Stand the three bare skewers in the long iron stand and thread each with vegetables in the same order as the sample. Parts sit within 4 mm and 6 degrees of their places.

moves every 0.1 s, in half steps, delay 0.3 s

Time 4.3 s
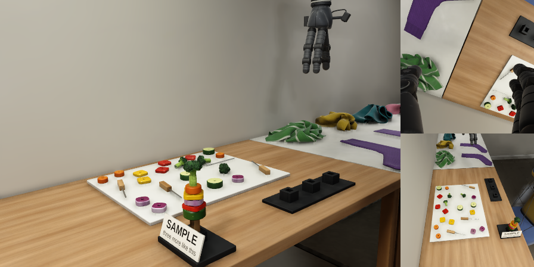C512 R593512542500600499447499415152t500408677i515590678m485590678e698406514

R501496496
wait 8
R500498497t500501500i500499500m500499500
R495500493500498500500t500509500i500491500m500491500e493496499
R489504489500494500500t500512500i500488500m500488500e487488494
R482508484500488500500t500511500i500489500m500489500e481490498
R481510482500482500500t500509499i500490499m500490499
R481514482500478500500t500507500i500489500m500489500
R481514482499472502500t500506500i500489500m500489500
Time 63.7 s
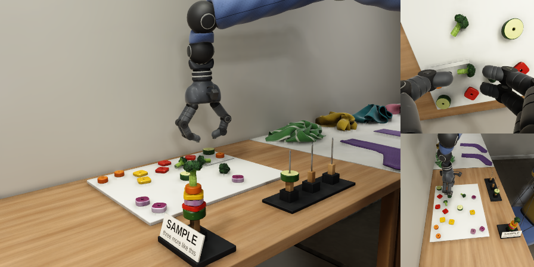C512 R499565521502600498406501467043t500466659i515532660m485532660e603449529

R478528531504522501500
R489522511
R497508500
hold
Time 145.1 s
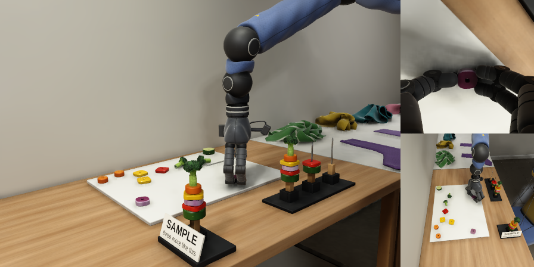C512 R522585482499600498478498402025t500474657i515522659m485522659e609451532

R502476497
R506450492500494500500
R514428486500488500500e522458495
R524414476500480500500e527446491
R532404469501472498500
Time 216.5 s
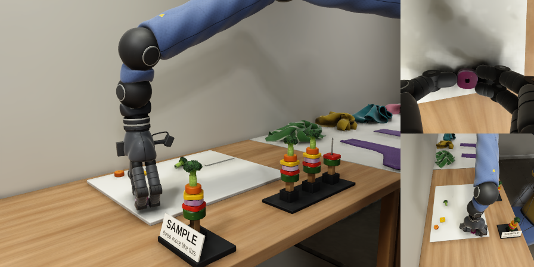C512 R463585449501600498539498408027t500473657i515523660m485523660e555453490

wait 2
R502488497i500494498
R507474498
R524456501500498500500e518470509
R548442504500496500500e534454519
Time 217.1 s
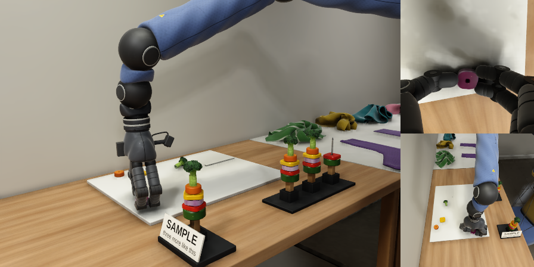C512 R463585449501600497539497408025t500475657i515522659m485523659e555453490

R569432509500492500500e553450536
R583432512500490500500e562452544
R589436514500490497500
R590438512500488497500
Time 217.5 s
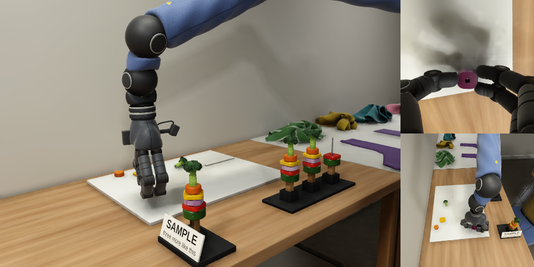C512 R468577450501600498540498409025t500475657i515522660m485523660e561446493

R590440512500488497500
R594440513500490497500
R596442514500490497500e581460536
R596446514500490497500e582460532
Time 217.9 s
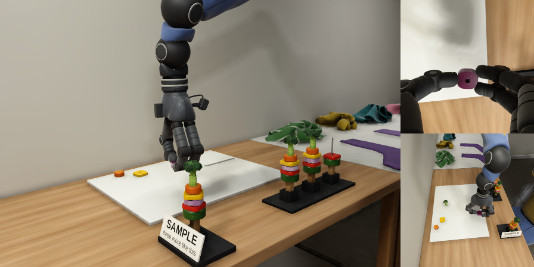C512 R488563453500600498548498412025t500475657i515522660m485523660e577434504

R598448514500492497500
R597450516500492497500
R599452517500492497500
R600456515500492497500e592480529
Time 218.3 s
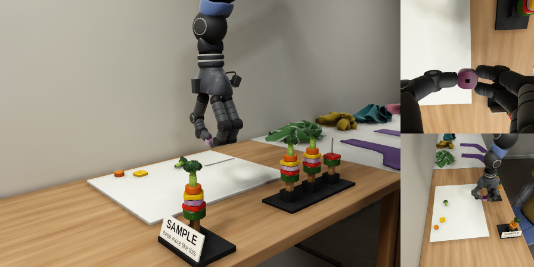C512 R508550456500600498555498416025t500475657i515522660m485523660e596425512

R603460515500494497500e596482527
R602464516500496497500e597490528
R605472519501496496500e599500530
R606480520e600506528
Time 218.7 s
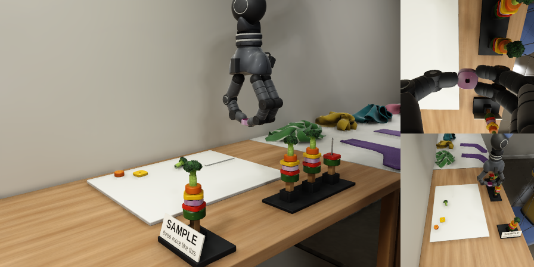C512 R530540460500600498560498420025t500475657i515522660m485523660e617419520

R606492520500498497500e602518529
R604508520500498497500e598530531
R594534520e581544533
R578554521e561552533
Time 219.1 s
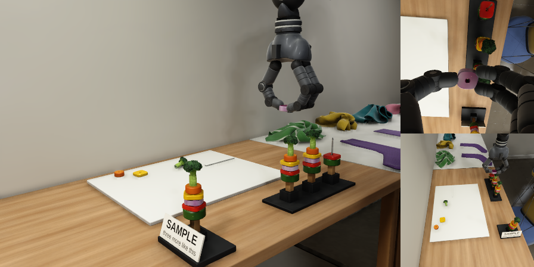C512 R554534465500600498562498422025t500475657i515522660m485523660e640418526

R554562515e535550527
R529556508e514542521
R515536504
R509514502
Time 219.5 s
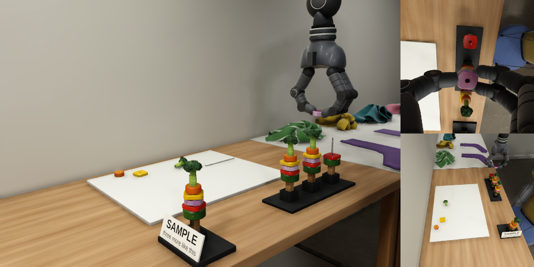C512 R574541470501600498563498422025t500475657i515522660m485523660e658426533

R506502499
hold
hold
hold
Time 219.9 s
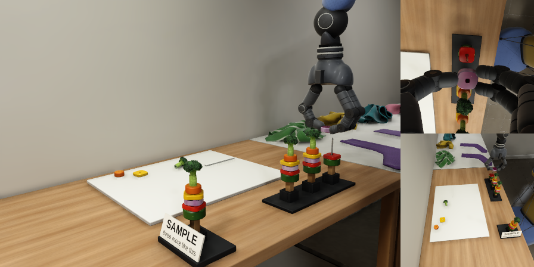C512 R579550472502600498563497422025t500475657i515522660m485523660e660432536

R511502509500508500500
R522506517500514500500
R522508515500510500500
R515508507
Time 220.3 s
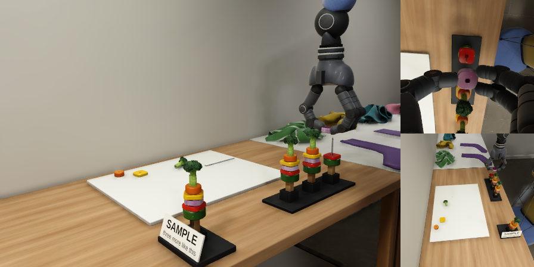C512 R579550472502600498562497422025t500475657i515522660m485523660e660432536

R504510501
R500510497
R500508497
R502506497
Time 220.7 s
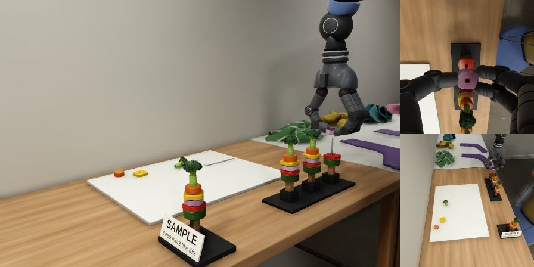C512 R583553476502600497557497418025t500475657i515522660m485523660e666436538

R502508497
R500510497e502504501
R500520497
R500530497
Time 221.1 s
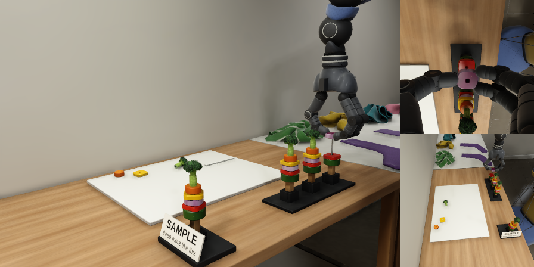C512 R583555476502600497557497418025t500475657i515522660m485523660e665438538

R500534497
R500532497
R502522497
R502510497t500505499i500495498m500495498
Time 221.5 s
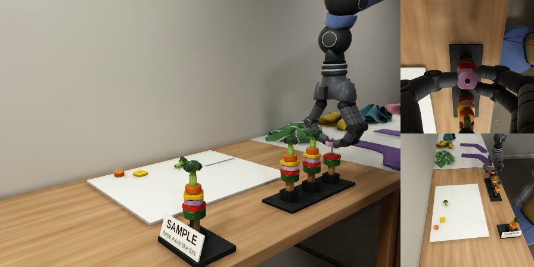C512 R583561476502600497557497418025t500475657i515522660m485523660e663439539

R501502496t500502499i500498499m500498499
Rt500499500i500501500m500501500
Rt500498500i500502500m500502500
Rt500497500i500504500m500504500
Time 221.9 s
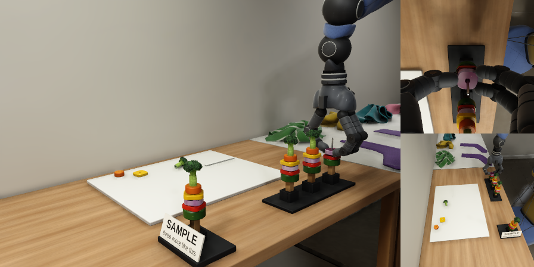C512 R583566476502600497557497418025t500475658i515522660m485523660e661442540

Rt500496500i500504500m500505500
Rt500495500i500506500m500505500
Rt500497500
hold
Rt500500501
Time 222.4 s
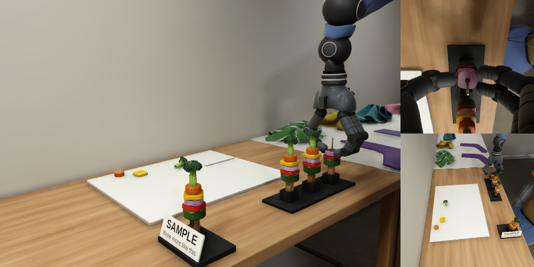C512 R583566475502600497557497418032t500471658i515525660m485526660e661443540

hold
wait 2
R501486498
R501472498
R501452496e522478492
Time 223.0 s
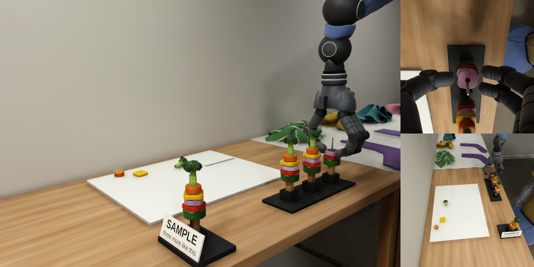C512 R583566475502600497557497418039t500468659i515530660m485530660e661443540

R498432496t500498500i500502500m500502500e526468487
R483418499e520466485
R466416504500498500500m500502500e503462480
R439430510501496498500e474460482
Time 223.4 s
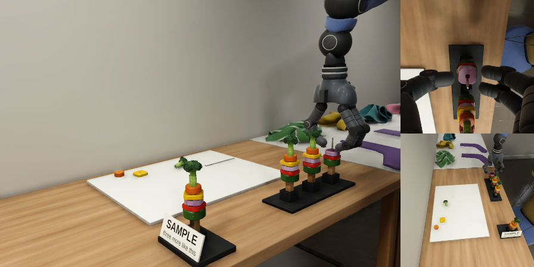C512 R583560476501600497557497418039t500468659i515530660m485530660e663439539

R415452514501494498500e444466484
R402476514500492500500e430476485
R398490516502492501500e426484487
R402498517502494501500e423494488
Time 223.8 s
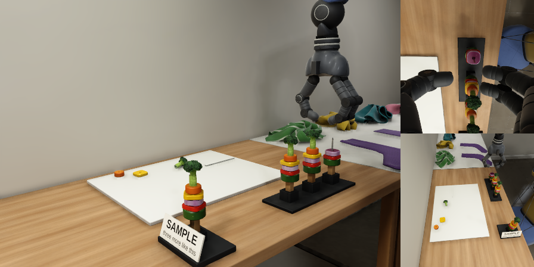C512 R575543477501600498559498419042t500467659i515532660m485532660e663430535

R402504517500494503500e424498486
R402510517500494503500e424502486
R402514517502494504500e423506485
R402516517503494502500
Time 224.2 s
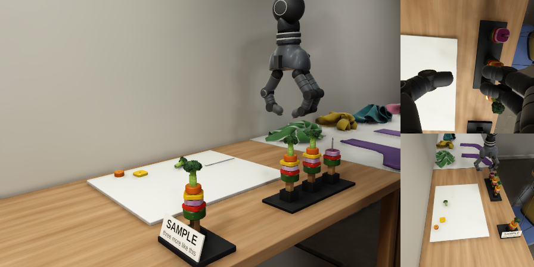C512 R553541481502600498563497422042t500467659i515532660m485532660e645425531

R402520517503496502500
R402522517502496504500
R402524517502496504500e425516479
R405526517502496504500e421516474
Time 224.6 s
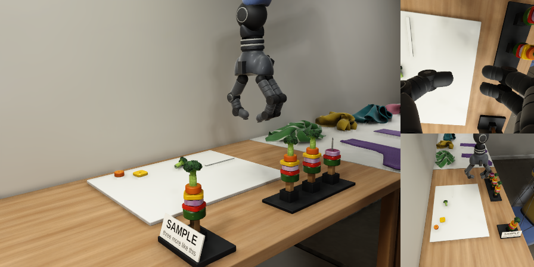C512 R531544486502600498567497425042t500467659i515532660m485532660e626424526

R405528517503496502500
R405530517502496504500
R402530517502496504500
R407532518e420530465
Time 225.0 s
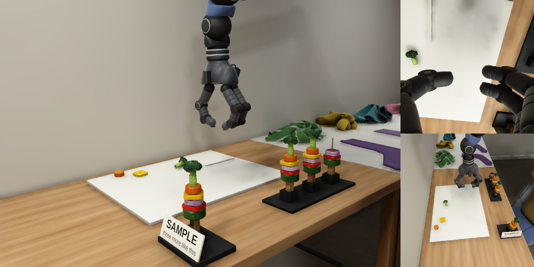C512 R509550490502600499569498428042t500467659i515532660m485532660e608427521

R408534517503498502500
R406536515
R405538517502498504500
R410540518
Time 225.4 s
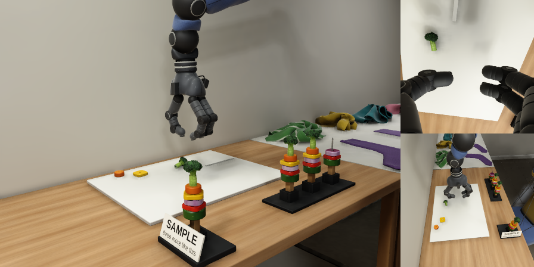C512 R488557495501600499571498430042t500467659i515532660m485532660e590433513

R412540518503502502500e422564457
R425540515503504502500e432574464
R440538511503506502500e445568469
R465530506
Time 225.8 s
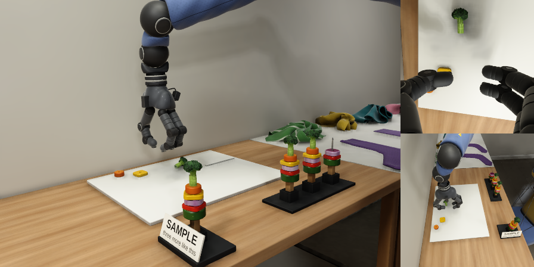C512 R467566499501600499572499431042t500467659i515532660m485532660e572443504

R486520502503504502500
R499510502
hold
R501498498
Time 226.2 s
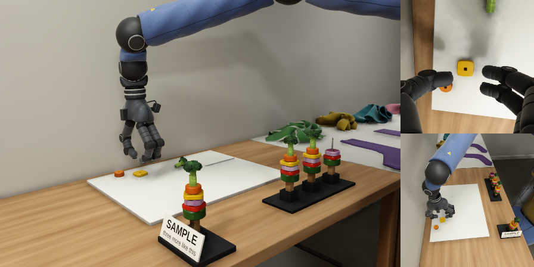C512 R453574502501600500570499428042t500467659i515532660m485532660e560454496

hold
R501500496
R501512496
R502528497
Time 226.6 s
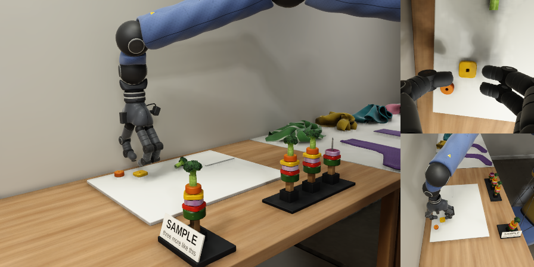C512 R452575502500600501569501428042t500467659i515532660m485532660e559456497

R502534497
R501532498
R501524498
R502516497
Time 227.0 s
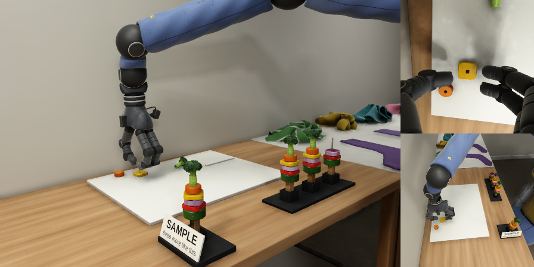C512 R452579502500600501569501428042t500467659i515532660m485532660e559458497

R502508497
hold
Ri500501501m500501501
Rt500506500i500497501m500497501
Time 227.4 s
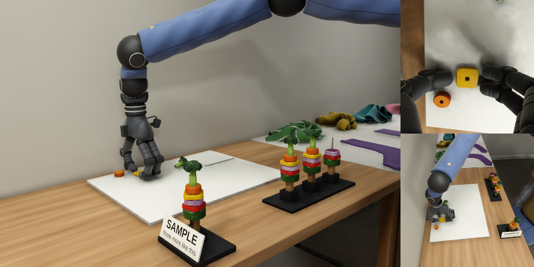C512 R452585502500600501569501428042t500467659i515531659m485531659e558461497

Ri500496501m500496501
hold
Rt500503500i500496501m500496501
Ri500496501m500496501
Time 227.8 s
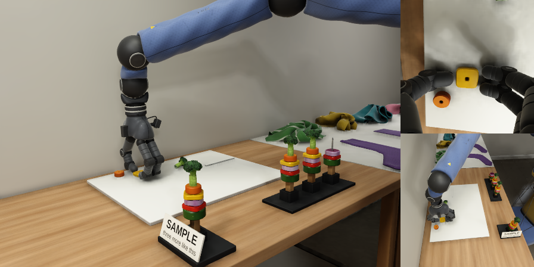C512 R453585502500600500569501428039t500469659i515530659m485530659e558462497

Rt500499500i500496501m500496501
R501504498t500500499i500499500m500499500
Rt500506497i500495498m500495498
Rt500512494i500492496m500492496
Rt500513494i500490496m500490496
Rt500513495i500489497m500489497
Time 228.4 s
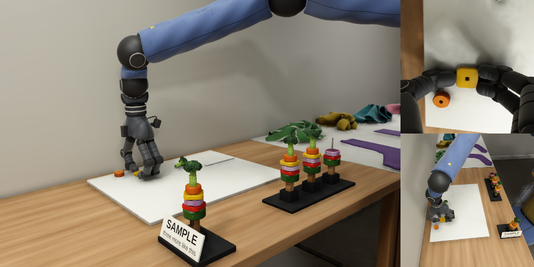C512 R453585502500600500569501428031t500471658i515525660m485525660e558462497

Ri500489497
Rt500513495
Ri500488496m500488496
Rt500513494
R501500498
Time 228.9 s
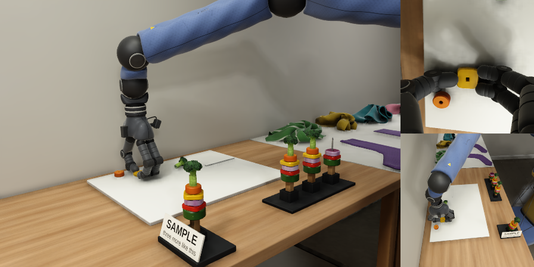C512 R453585502500600500569501428026t500475657i515524659m485524659e558462497

R501490498
R505478497
R526458490
R549442483500498500500
R569434478
R582436473500500500500e563450542
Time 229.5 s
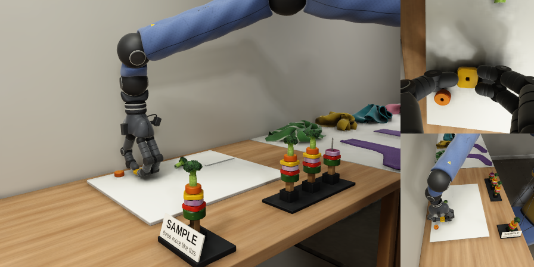C512 R453582501500600501569501428026t500475658i515524660m485524659e559460498

R588440472e567450540
R589442471e567456538
R592442471
R592444471
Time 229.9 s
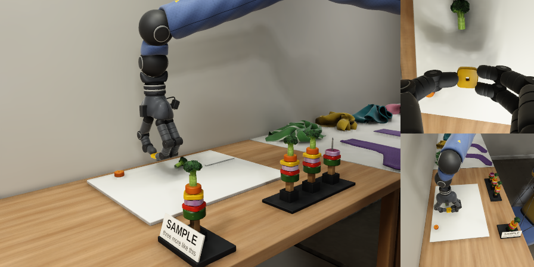C512 R469569497498600501569502428026t500475658i515524660m485524660e573448507

R592446471
R594448472500502497500e569468526
R596450471e570470524
R596452469e571476526
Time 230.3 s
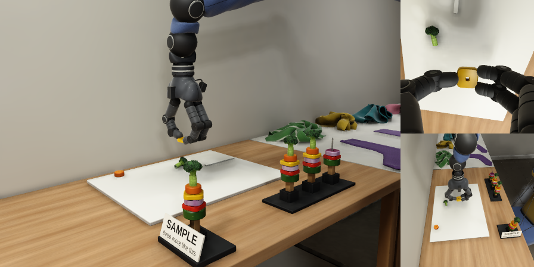C512 R489557491498600501569502428026t500475658i515524660m485524660e590438516

R598454470498502496500e573478524
R599456471e574482523
R598460473500502497500e575486521
R599462471500504497500e578486521
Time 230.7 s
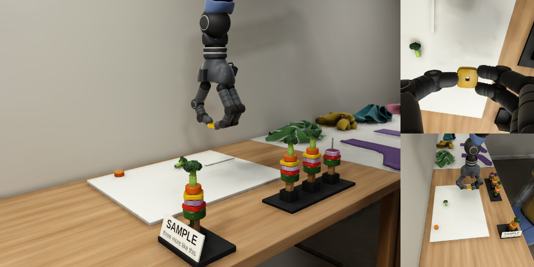C512 R511546485498600502569503427026t500475658i515524660m485524660e608431523

R600466470e576490519
R602470471498502496500e576496519
R605476473500504497500e580498518
R605484473e583496514
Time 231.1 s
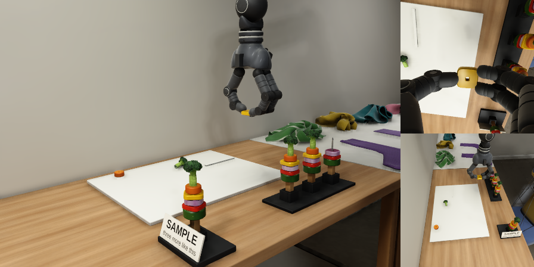C512 R533538479498600502567503426026t500475658i515524660m485524659e626426527

R605496473498504499500e585488506
R604510475498504496500e581494508
R596534481498504496500e566520516
R580556489500506497500e549542526
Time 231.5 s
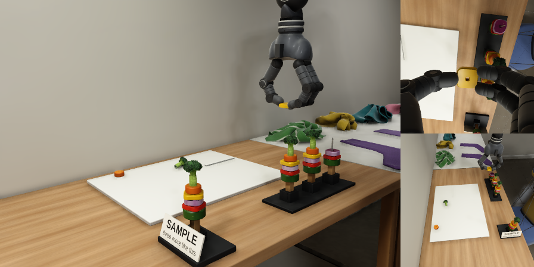C512 R556534474498600502565503424026t500475658i515524660m485524660e644425531

R554562496e529546525
R530556501498502499500e514540518
R514534501498502499500e510528513
R510514500
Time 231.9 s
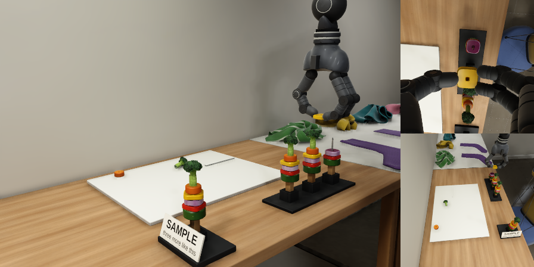C512 R575543471498600502562502422026t500475658i515524660m485524660e658427533

hold
hold
hold
hold
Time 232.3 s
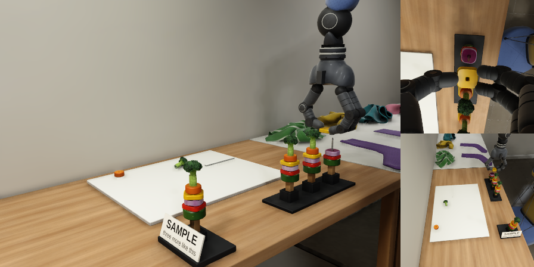C512 R578550472499600501562501421026t500475658i515524660m485524659e659433536

R512502507
R523506516
R522508515
R512508507t500513494i500488494m500488494
R504508501
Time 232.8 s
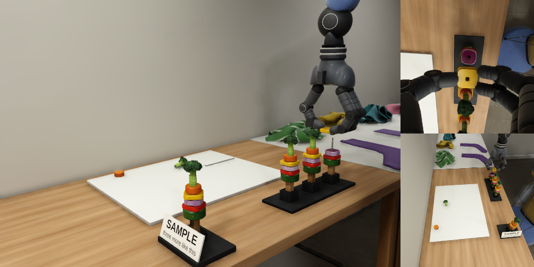C512 R579551473499600501562501421026t500475658i515524660m485524660e661434536

R500508497
R500508497
R501508496
R502508497
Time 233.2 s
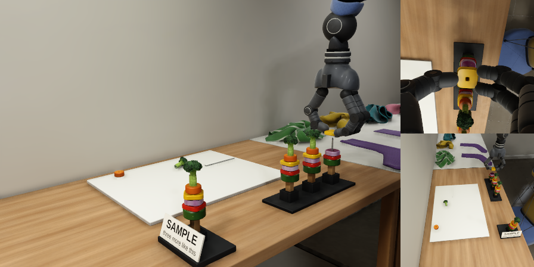C512 R583553476499600501562501421026t500475658i515524659m485524659e665437538

R501512498
R500524497
R500536497e491516505
R500530497e493514505
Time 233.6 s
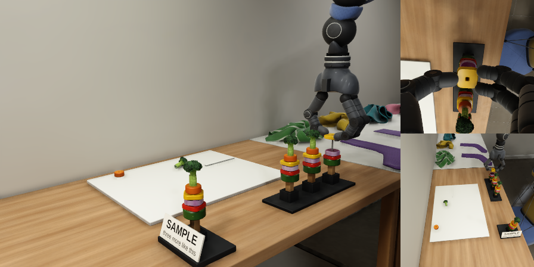C512 R583556475499600501562501421026t500475658i515524659m485524659e664438538

R501514496t500510496i500491496m500491496e501516506
R502504497t500503499i500497499m500497499
Rt500499500i500501500m500501500
Rt500498500i500502500m500502500
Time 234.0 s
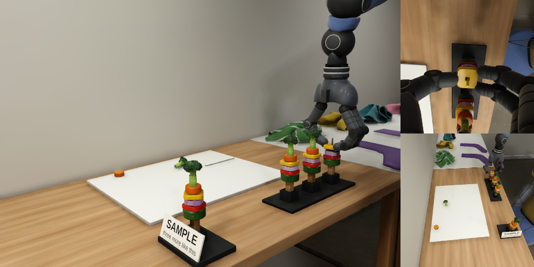C512 R582562476499600501562501421026t500475658i515524659m485524659e661441539

Rt500497500i500503500m500503500
Rt500496500i500504500m500504500
R500498497t500493500i500507500m500507500
hold
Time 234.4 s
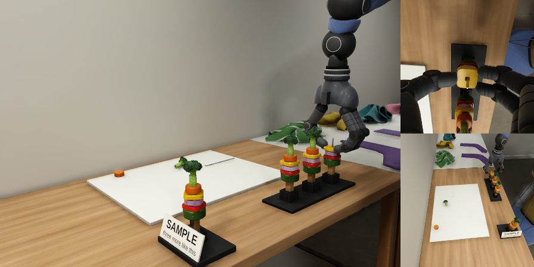C512 R583563476499600501562501421030t500473658i515525660m485525660e661441540

Rt500497500i500503500m500503500
hold
hold
hold
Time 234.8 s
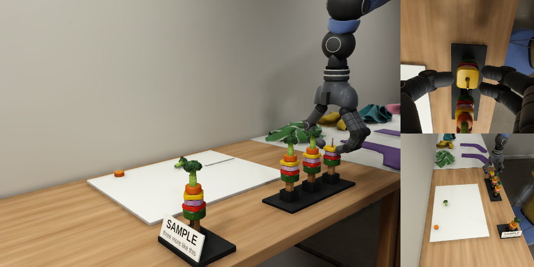C512 R583563476499600501562501421042t500467658i515531660m485531660e661442540

R500486497
R501472496
R501452496
R496434499t500502500i500496500m500496500
R473422502501504498500i500495500e510460485
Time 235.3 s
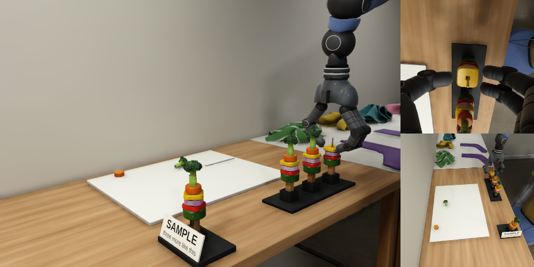C512 R583561476499600501562501421043t500466658i515532660m485532660e662441540

R448422505501508498500t500504500m500496500e483454479
R424442509498510499500i500500499m500499500e461462482
R408462514498510499500t500507498i500498499m500497499
R401478516500512500500t500501500i500499500m500499500
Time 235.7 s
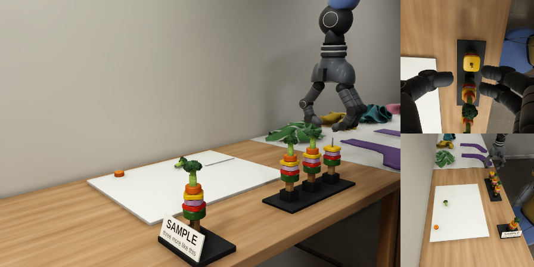C512 R578547476499600501560502420038t500468658i515528660m485529660e664435537

R399488515500514500500t500503499i500495500m500496499e430488488
R402494514499512502500t500498501i500501501m500501501e428492484
R399498515500512503500t500499501i500501501m500501501e427498486
R399504515500514503500t500499501e424504486
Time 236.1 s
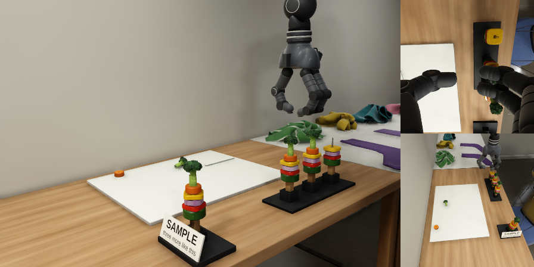C512 R558540480500600500553500415032t500472658i515527659m485527659e651427533

R399508515500514503500e423508485
R401512516502514501500e421512484
R402514514502514501500e422514482
R399516515500514503500e422518482
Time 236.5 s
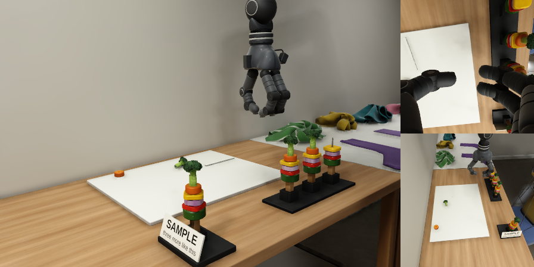C512 R535540484500600499544499410033t500471658i515527660m485527660e633425528

R399518515502514504500e422522479
R401520516502514504500e422524477
R402522514500516503500e421528474
R402522514500516503500e420532472
